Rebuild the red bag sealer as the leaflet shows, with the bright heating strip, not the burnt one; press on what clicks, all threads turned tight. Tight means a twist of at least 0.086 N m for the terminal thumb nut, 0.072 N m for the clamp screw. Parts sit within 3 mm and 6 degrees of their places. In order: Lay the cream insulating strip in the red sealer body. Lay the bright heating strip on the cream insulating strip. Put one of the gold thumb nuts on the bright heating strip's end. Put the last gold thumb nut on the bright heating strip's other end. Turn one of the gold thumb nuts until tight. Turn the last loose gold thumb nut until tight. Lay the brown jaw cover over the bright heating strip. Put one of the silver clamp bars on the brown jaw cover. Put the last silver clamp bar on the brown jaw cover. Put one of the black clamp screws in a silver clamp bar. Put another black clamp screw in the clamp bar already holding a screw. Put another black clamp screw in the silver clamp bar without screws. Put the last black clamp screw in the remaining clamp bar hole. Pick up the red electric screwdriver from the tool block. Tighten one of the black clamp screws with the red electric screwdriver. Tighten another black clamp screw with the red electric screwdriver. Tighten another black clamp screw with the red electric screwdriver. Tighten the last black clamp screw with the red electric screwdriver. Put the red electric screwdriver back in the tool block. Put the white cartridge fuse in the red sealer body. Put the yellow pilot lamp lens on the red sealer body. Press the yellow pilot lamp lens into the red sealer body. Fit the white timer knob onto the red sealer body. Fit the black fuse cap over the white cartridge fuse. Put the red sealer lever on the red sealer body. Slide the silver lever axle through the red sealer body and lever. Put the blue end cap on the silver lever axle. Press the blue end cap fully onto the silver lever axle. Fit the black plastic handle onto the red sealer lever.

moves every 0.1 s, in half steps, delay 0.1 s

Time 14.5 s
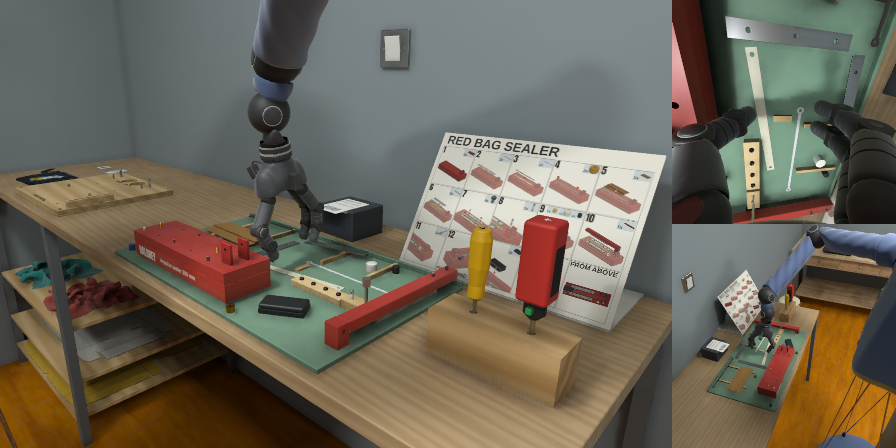C517 R475579496514598514569480570075t500451676i515548678m485548678e497436398

R477492521506504493500
R482506515505502496500
R490518507503500497500e496518506
R496514502e499508503
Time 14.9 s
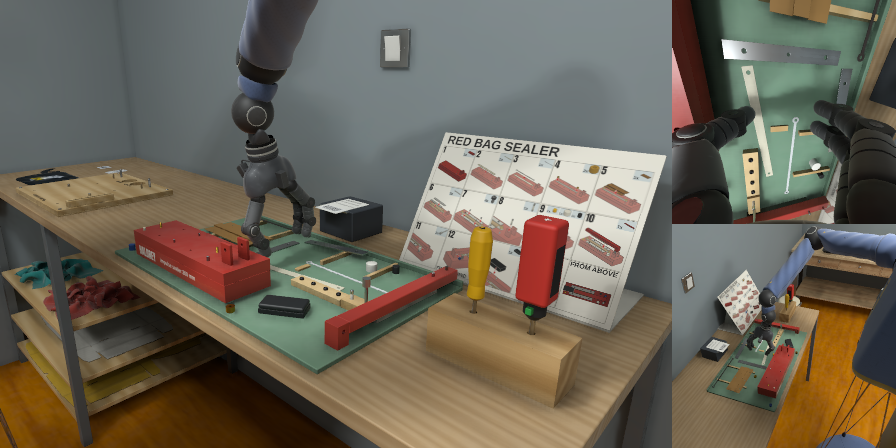C517 R472580499517597517569475568076t500450677i515548678m485548678e496439401

hold
R498498501
hold
hold
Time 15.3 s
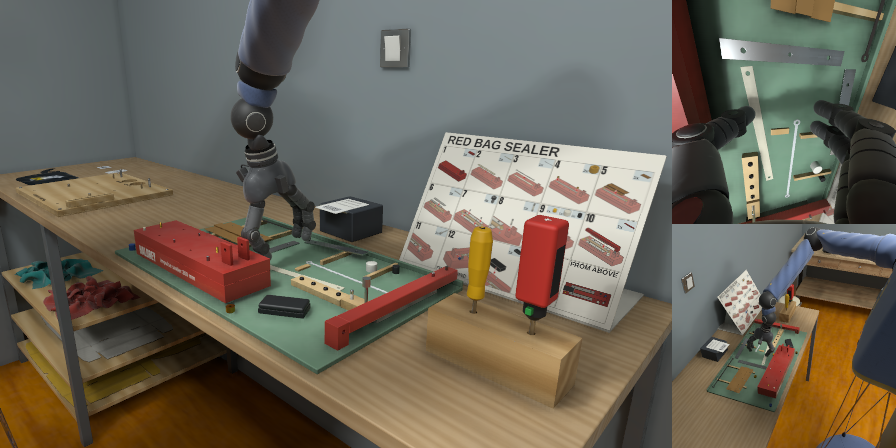C517 R472581500518597518569475568076t500450677i515548678m485548678e496439401

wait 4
R498508501502502499500
R498518501
R497520499
R496514500
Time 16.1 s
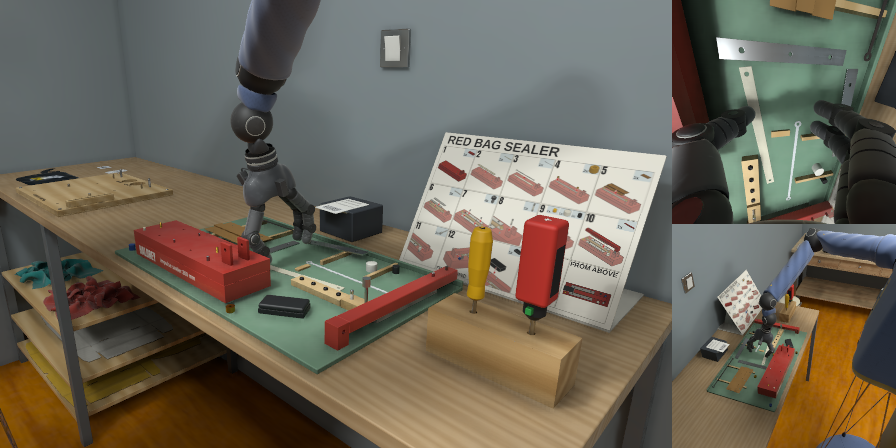C517 R472584500518597518569474567076t500450677i515548678m485548678e496442401

hold
hold
hold
R502502505
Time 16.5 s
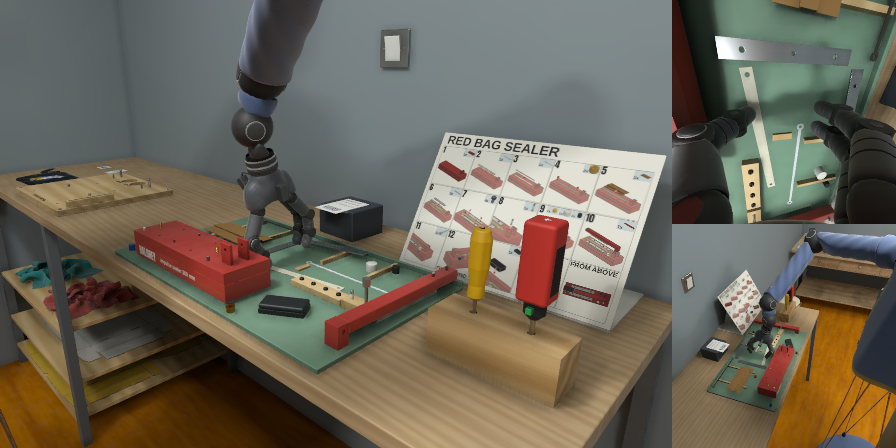C517 R472585499518597518569475568075t500451676i515548678m485548678e496442401

R508500512
R511500515
R514502516501500497500e498500510
R513500514
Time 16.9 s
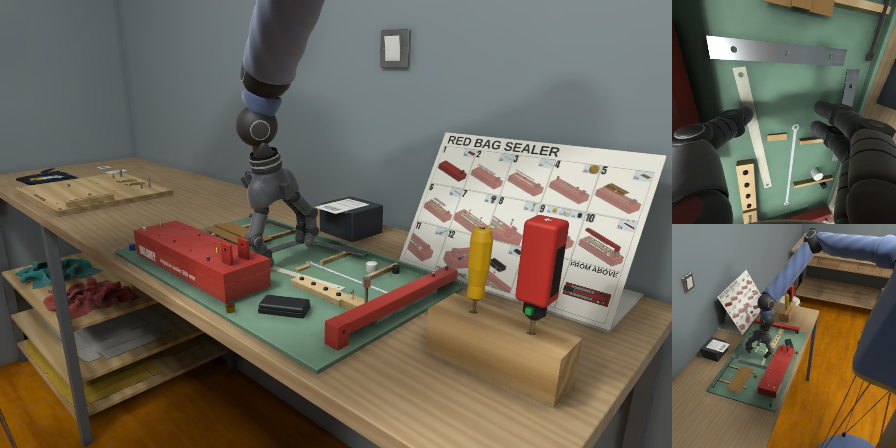C517 R474585502517597517569476568079t500447676i515548678m485548678e496442403

R513500514t500504501
hold
Rt500505500
R497496499t500505500
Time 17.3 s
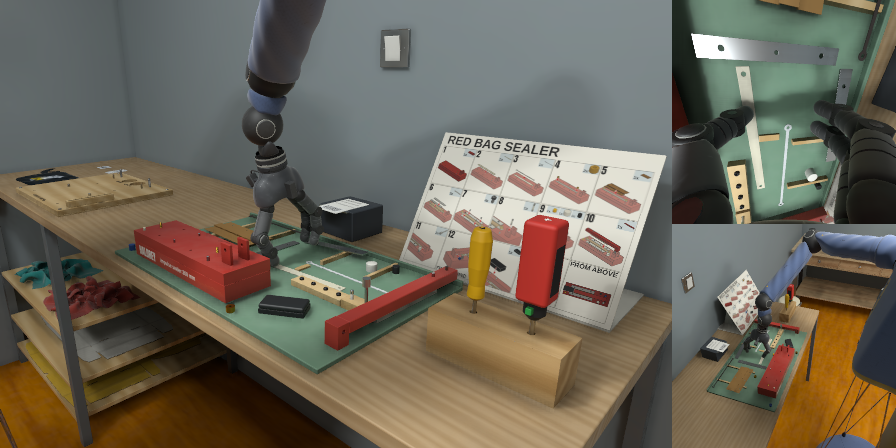C517 R476585503517597517569476568078t500448677i515548678m485548678e495441404

R497492497
R495484498
R495480498t500499500
R496486500
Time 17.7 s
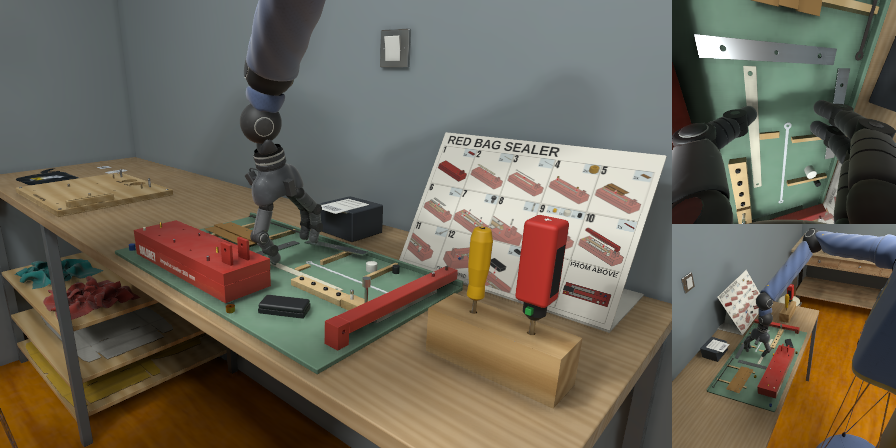C517 R476582503518597518569474568074t500452677i515548678m485548678e496440403

hold
hold
R498498501
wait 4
R495498494497500503500t500507492i500492490m500492490
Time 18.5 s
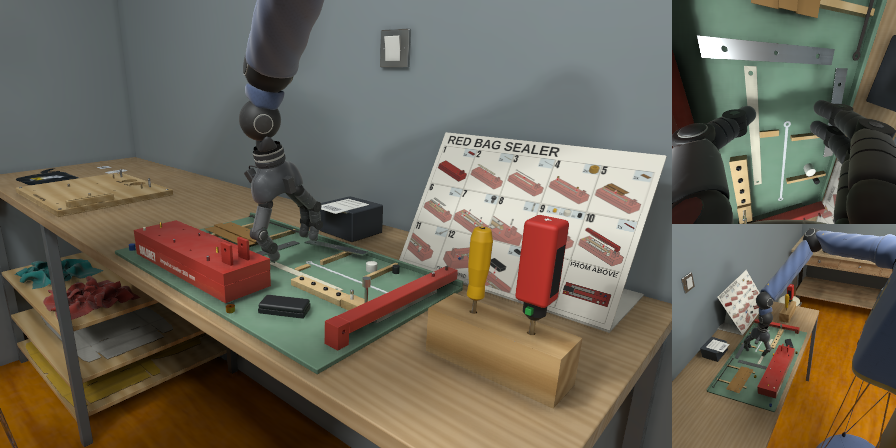C517 R476582503518597518569474568075t500451677i515548678m485548678e496440403

R492498488493500508500t500511487i500488485m500488485
R492498486491500509500t500512483i500487484m500487484
R491498484491500509500t500511488i500489490m500489490
R491500484491500509500i500490495m500490495e499496507
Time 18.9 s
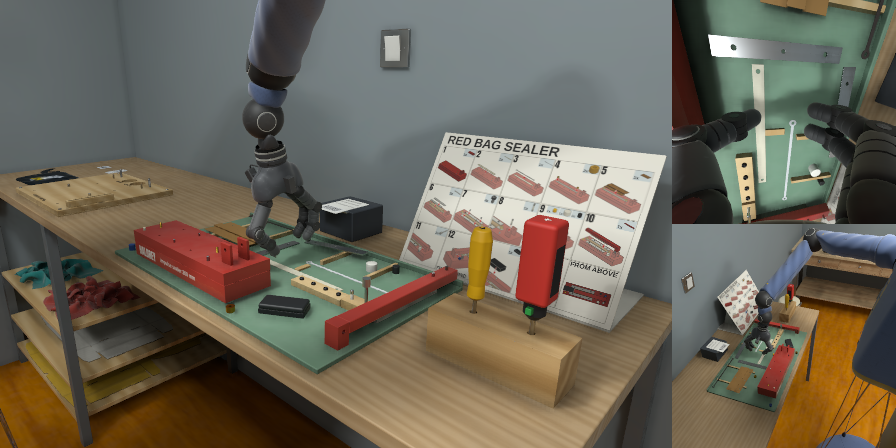C517 R474582500513598513570481569049t500463663i515535663m485535663e496440403

R492500486491500509500i500490498m500490498
R492500486491500509500t500502500i500494500m500494500
R492502486491500509500t500503500i500495500m500495500
R492504486491498509500t500506500i500496500m500496500
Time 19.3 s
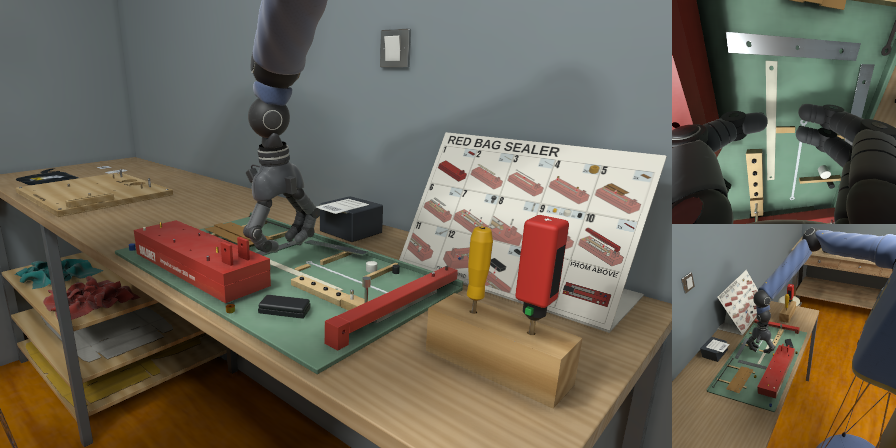C517 R473583497507600507571491570033t500469658i515525660m485525660e496439404

R492506488491498509500t500506500i500497500m500497500
R494510492491500509500
R496512495492500506500t500504500
R497514499495500504500t500501499i500498499m500498499
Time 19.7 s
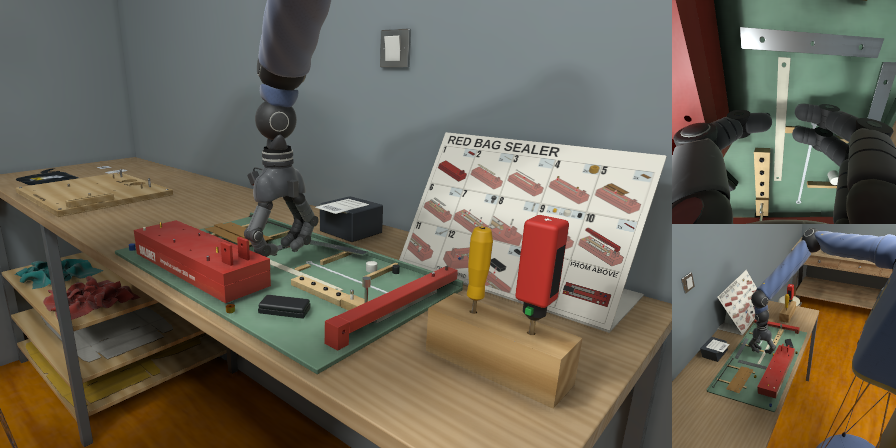C517 R472585494500600500571500570024t500475659i515522660m485522660e495441407

R496514502t500502500i500500499m500500499
R497510499i500501500m500501500
Ri500501501m500501501
hold
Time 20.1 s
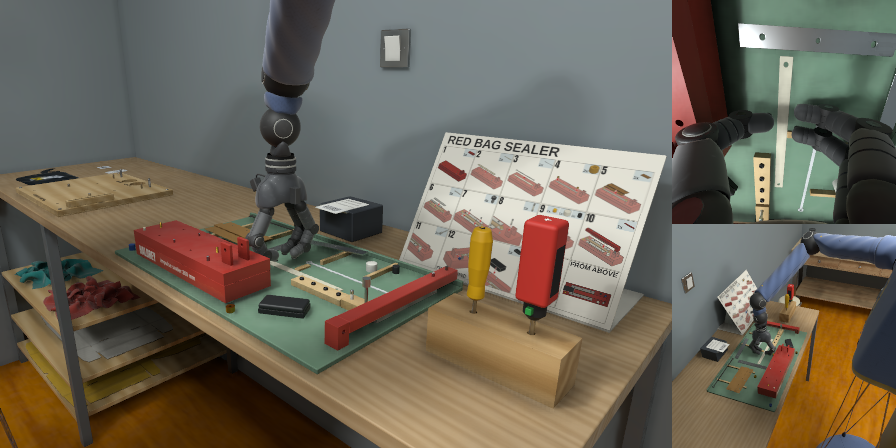C517 R472588494499600499571502570022t500477659i515522660m485522660e494443407

R496496502
hold
hold
hold
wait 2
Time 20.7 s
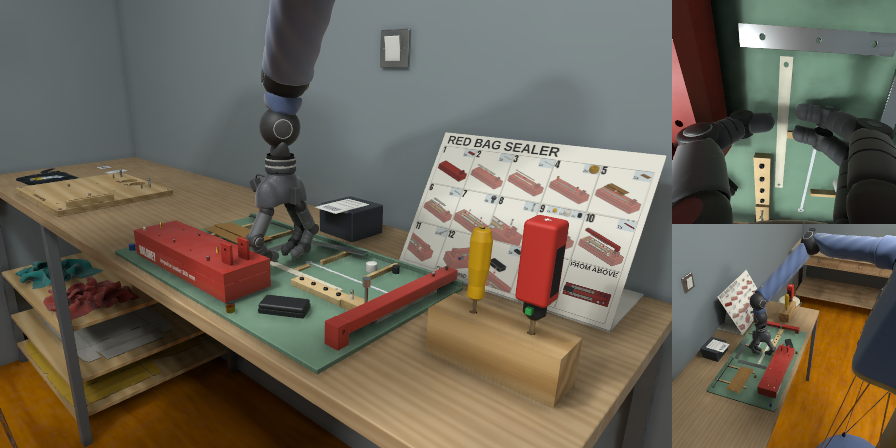C517 R472588494499600499571502570022t500477659i515522660m485522660e494443407

R498512501e497506508
R498524501
R497524499
R498514501
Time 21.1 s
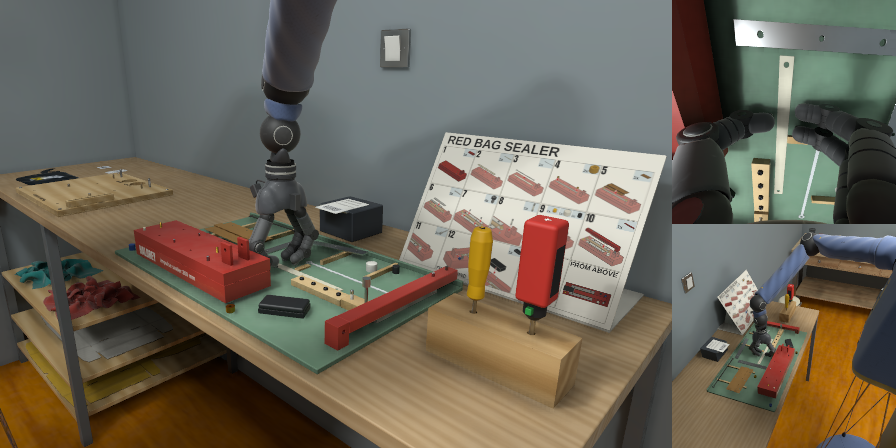C517 R472592494499600499571502570022t500477659i515522660m485522660e494445408

hold
R496502500
hold
hold
Rt500505500i500495500m500495500
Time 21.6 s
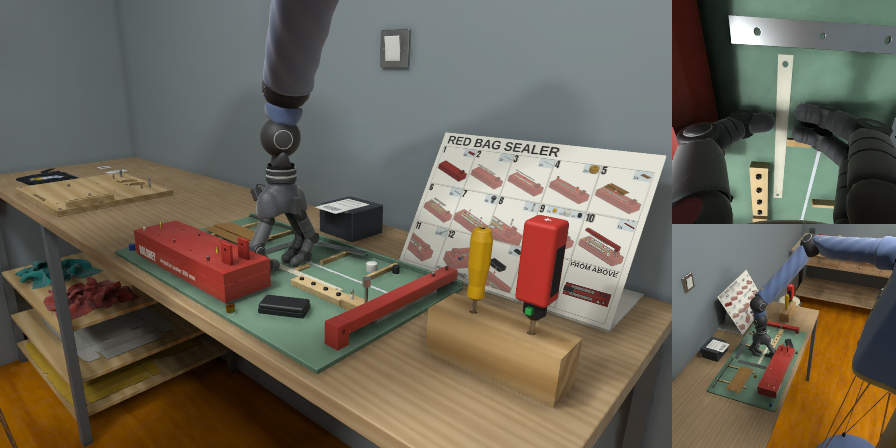C517 R472593494499600499571501570022t500477659i515521660m485521660e494445408

hold
hold
Rt500503500i500495500m500495500
Rt500498500i500495500m500495500
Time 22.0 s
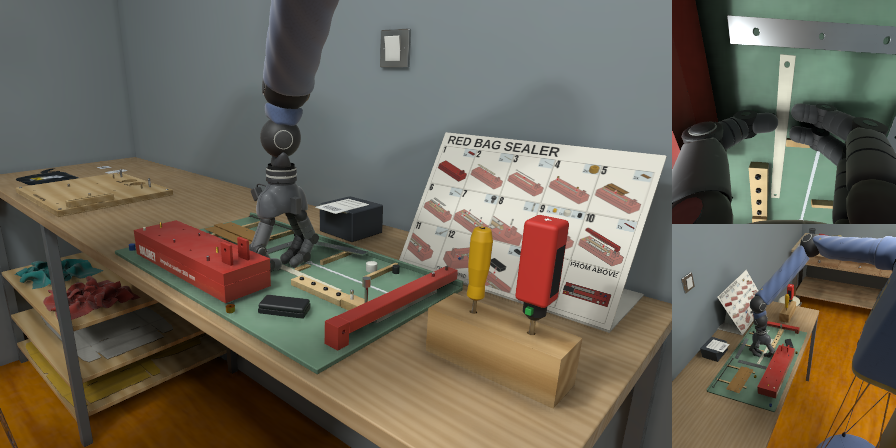C517 R472593494499600499571501570013t500482659i515517660m485517660e494445408

Rm500495500
Ri500495500m500495500
Ri500495500m500495500
Rm500495500
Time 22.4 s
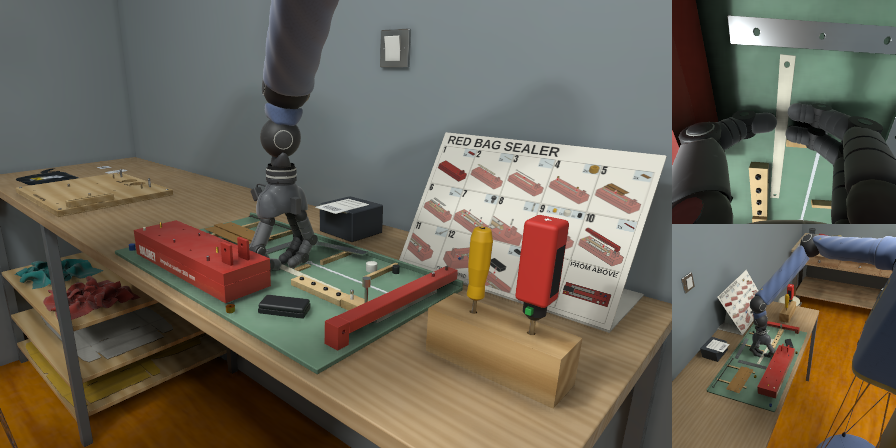C517 R472593494499600499571501570010t500480659i515512660m485512660e494445408

Ri500495500m500495500
Rt500502500i500499500m500500501
Rt500504499m500499500
Rt500505498i500499499m500499499
hold
Rt500505498i500497498m500496498
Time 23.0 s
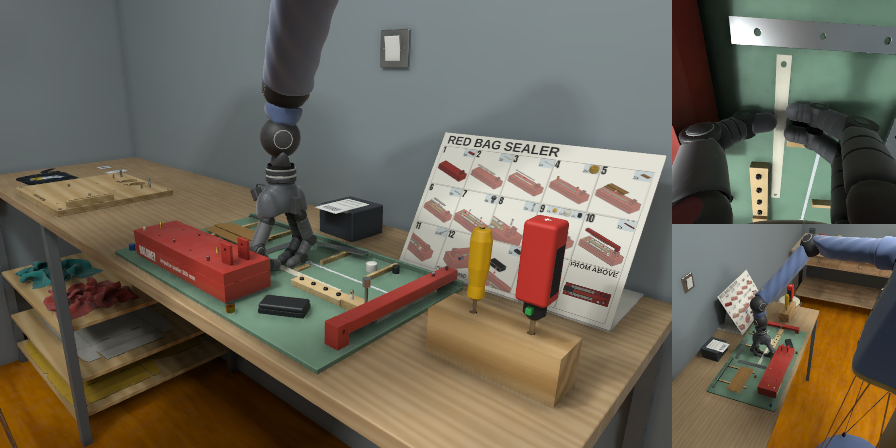C517 R472593494499600499571501570008t500480659i515511660m485511660e494445408

Ri500497499
hold
hold
R497498499
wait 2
R496496500
R496490500
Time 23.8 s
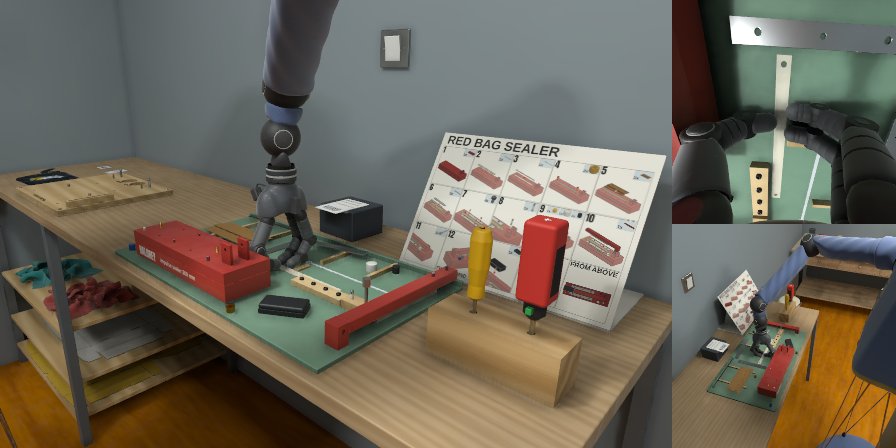C517 R472593494499600499571502570008t500480659i515511660m485511660e494445408

R498482501
R498478501
R498476501
R498460501
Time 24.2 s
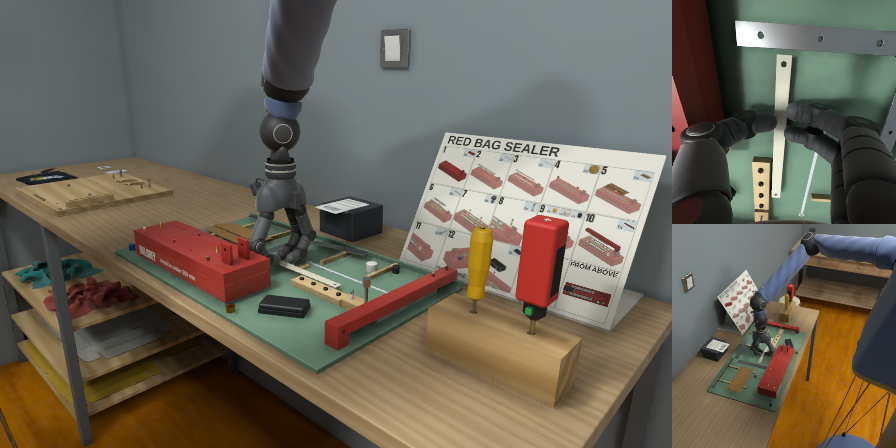C517 R472589494499600499571501570008t500480659i515511660m485511660e494443407

R498444501499496498500e506464495
R494446501500480500500e505456502
R487456499500464500500
R484466498500454500500
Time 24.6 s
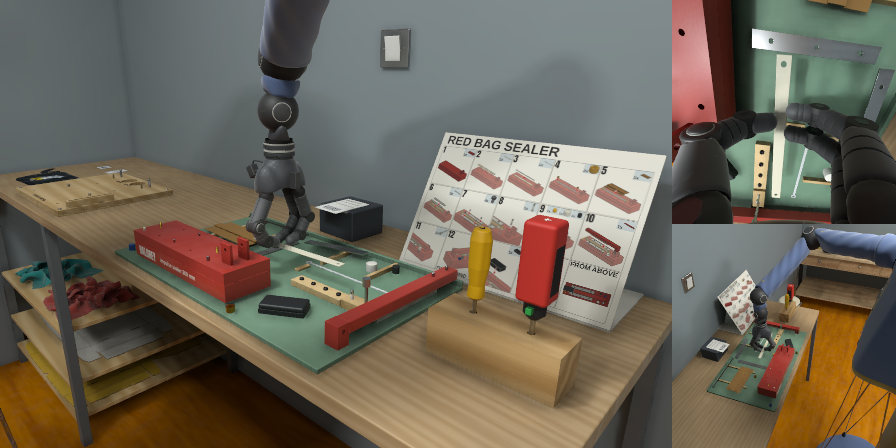C517 R471579494500600499560501580008t500480659i515511660m485511660e496434407

R479474498500448500500
R477480497500446500500e499470512
R475484498500446500500e498472514
R475486498500446500500e497474517
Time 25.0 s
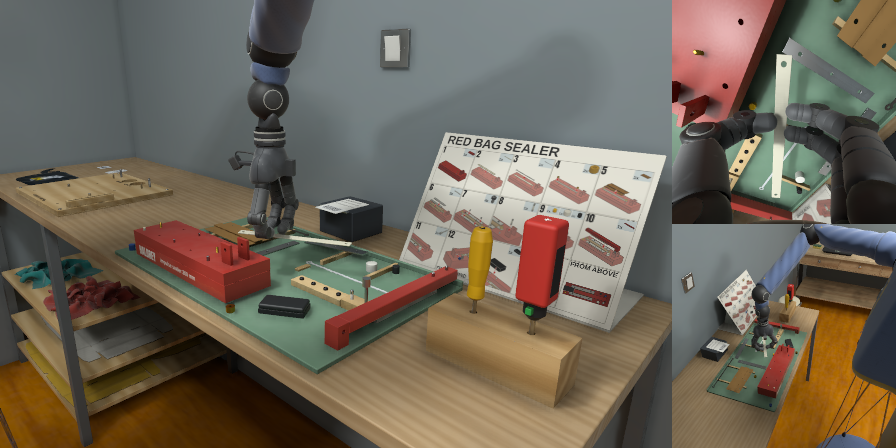C517 R467574494500600500524500597008t500480659i515511660m485511660e495427409

R472488495500448500500e500478515
R474486496500446500500
R472490495500446500500
R472490497500446500500
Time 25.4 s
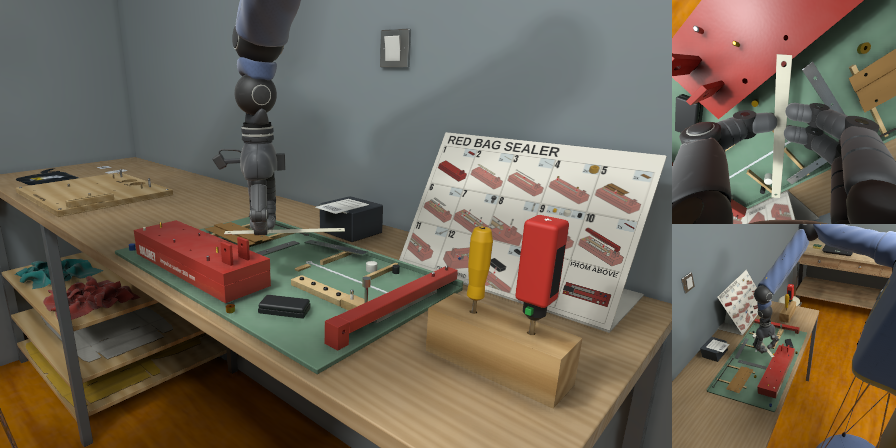C517 R461572492501600500483500599008t500480659i515511660m485511660e495422412

R470492496500448500500
R472492495500448500500
R472492495500446500500
R472492497500446500500e502510499
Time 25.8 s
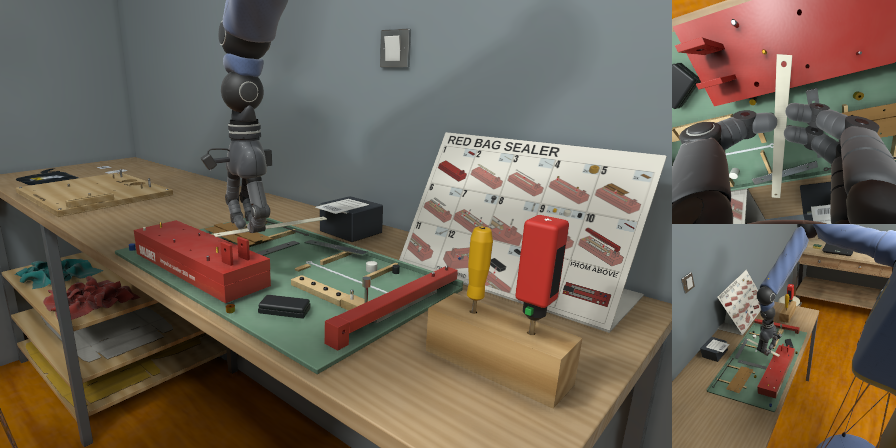C517 R455571491501600500445500584008t500480659i515511660m485511660e494419415

R471494498500448500500
R471496493499448498500
R470492496499446498500e503520492
R471492498499446498500e502520495
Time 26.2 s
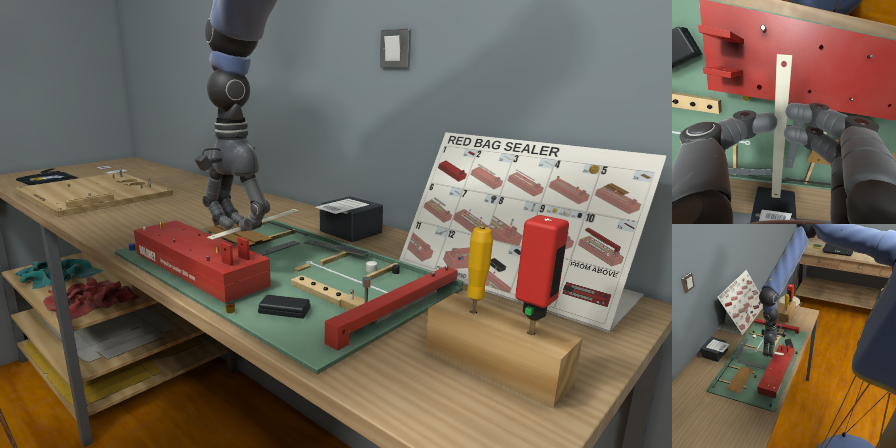C517 R449570490502600501416501555008t500480659i515511660m485511660e494421415

R472494495500446500500e498494510
R470494496500446500500
R470494496499446498500e500506504
R472492495501446497500
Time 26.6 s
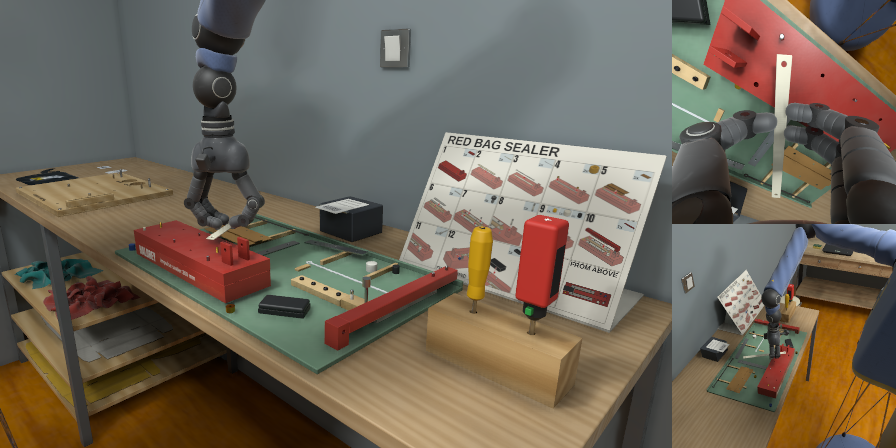C517 R444569489502600501401502517008t500480659i515511660m485511660e493420417

R472494495499446498500e502512499
R472494495499448498500e499504507
R470496496499448498500
R471496498499446498500
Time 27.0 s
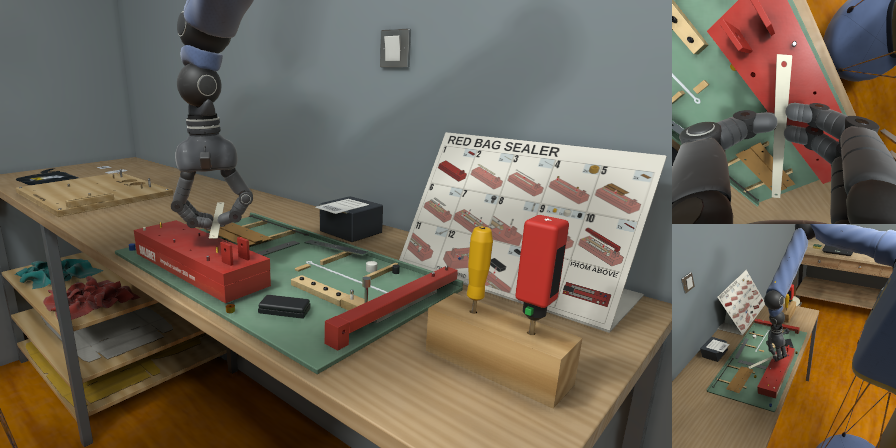C517 R438569488503600502403503476008t500480659i515511660m485511660e492420419

R471496498499446498500
R472498495499446498500e491484524
R473502494500450500500
R479512498500460500500
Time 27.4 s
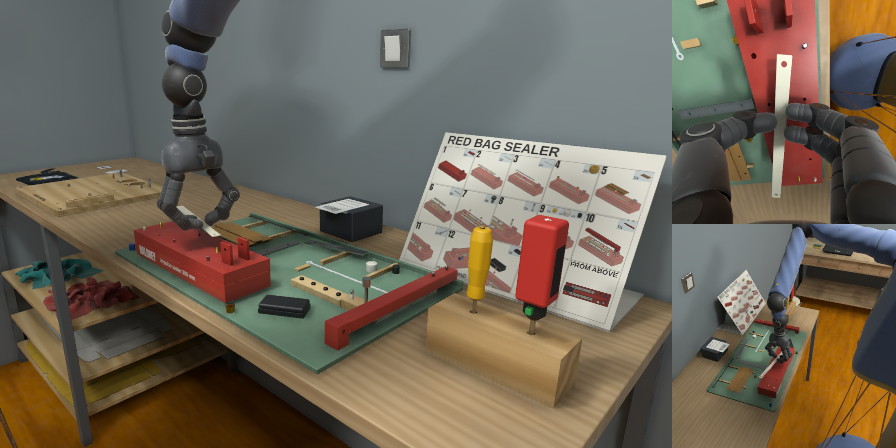C517 R432569487503600503423504437008t500480659i515511660m485511660e490417425

R488522497500474500500
R494514501500486500500
hold
hold
